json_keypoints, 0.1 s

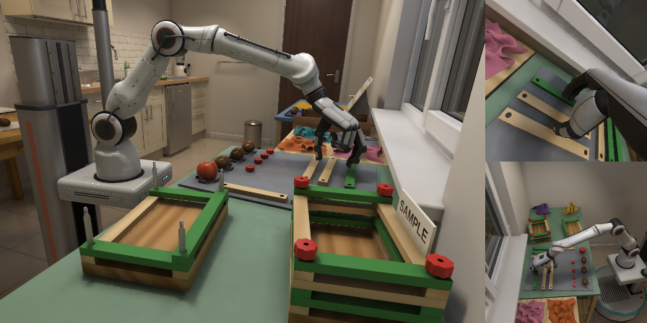R 806 49 59, -3 0 -100, 98 -20 -3, 74, tips 21 18 177, 33 114 178, 9 114 178, -14 57 93, -30 55 85. Base. Camera 689 -908 347, -18 93 -32, 98 20 4
{"arm": {"points": [809.2, 48.9, 178.7, 759.6, 58.8, 60.1, 852.1, 40.1, 57.5], "thumb": [21.1, 18.2, 177.1], "index": [33.2, 113.8, 178.1], "middle": [8.5, 114.1, 177.7], "ring": [-13.9, 57.4, 93.5], "little": [-30.2, 55.2, 84.7]}, "base": [0.0, 0.0, 0.000]}

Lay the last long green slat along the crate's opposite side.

{"arm": {"points": [814.5, 47.0, 178.6, 774.9, 54.9, 59.7, 847.5, 40.2, 57.7], "thumb": [21.1, 30.2, 177.0], "index": [33.2, 101.8, 178.1], "middle": [8.5, 102.1, 177.8], "ring": [-13.9, 57.5, 93.2], "little": [-30.7, 56.0, 84.3]}, "base": [0.0, -0.2, 0.000]}
